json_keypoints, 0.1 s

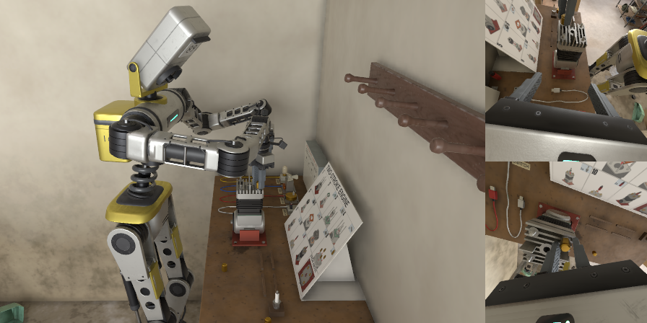R 386 49 223, 0 0 -100, 65 -76 0, 25. L 353 281 250, -1 -77 -64, -100 1 0, 90. Base. Camera 522 -1214 830, -14 91 -38, 99 15 1
{"right": {"points": [386.2, 49.0, 342.9, 371.2, 66.0, 222.9, 400.6, 31.6, 222.9]}, "left": {"points": [353.5, 373.4, 327.2, 297.6, 281.4, 250.6, 407.7, 280.8, 250.2]}, "base": [0.0, 0.0, 0.000]}

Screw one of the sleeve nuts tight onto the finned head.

{"right": {"points": [385.7, 49.1, 343.0, 364.4, 56.5, 223.0, 407.0, 41.1, 223.1]}, "base": [0.1, 0.0, 0.000]}
